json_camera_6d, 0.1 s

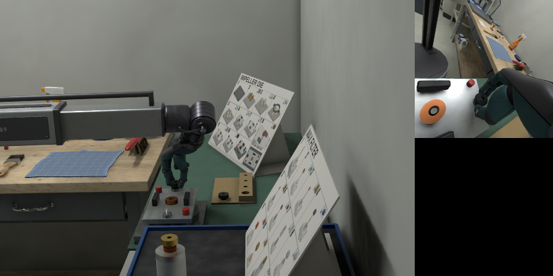R -89 124 1673, 5 96 28, -69 -17 71, 26, tips 15 27 122, 23 68 123, 6 68 123, -9 32 78, -18 32 70. Base. Camera 1573, -4 -96 -28
{"arm": {"position": [-0.089, 0.124, 1.673], "rotation": [-0.726, 0.230, -0.649, -0.686, -0.172, 0.707], "gripper": 0.026, "thumb": [0.015, 0.027, 0.122], "index": [0.023, 0.068, 0.123], "middle": [0.006, 0.068, 0.123], "ring": [-0.009, 0.032, 0.078], "little": [-0.018, 0.032, 0.070]}, "base": [0.000, 0.000, 0.000]}

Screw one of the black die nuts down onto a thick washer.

{"arm": {"position": [-0.089, 0.124, 1.673], "rotation": [-0.903, 0.158, -0.401, -0.428, -0.227, 0.875], "gripper": 0.008, "thumb": [0.017, 0.044, 0.116], "index": [0.022, 0.059, 0.121], "middle": [0.006, 0.060, 0.120], "ring": [-0.009, 0.031, 0.074], "little": [-0.017, 0.031, 0.066]}, "base": [0.000, 0.000, 0.000]}
